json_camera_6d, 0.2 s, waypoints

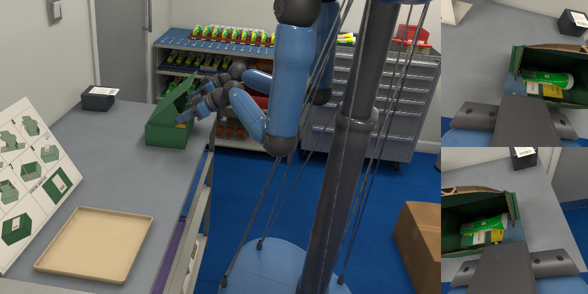R -125 -199 1651, -86 40 32, 11 -47 88, 2. L -147 -100 1469, -85 41 32, 11 -47 88, 2. Base. Camera 744, 7 -88 -48
{"right": {"position": [-0.125, -0.199, 1.651], "rotation": [-0.504, -0.788, -0.355, 0.113, -0.467, 0.877], "gripper": 0.002}, "left": {"position": [-0.147, -0.100, 1.469], "rotation": [-0.508, -0.783, -0.359, 0.105, -0.470, 0.877], "gripper": 0.002}, "base": [0.000, 0.000, 0.000]}

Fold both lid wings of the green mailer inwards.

{"right": {"position": [-0.125, -0.198, 1.652], "rotation": [-0.517, -0.778, -0.357, 0.109, -0.473, 0.874], "gripper": 0.016}, "left": {"position": [-0.148, -0.100, 1.470], "rotation": [-0.514, -0.780, -0.356, 0.107, -0.471, 0.876], "gripper": 0.004}, "base": [0.000, -0.001, 0.000]}
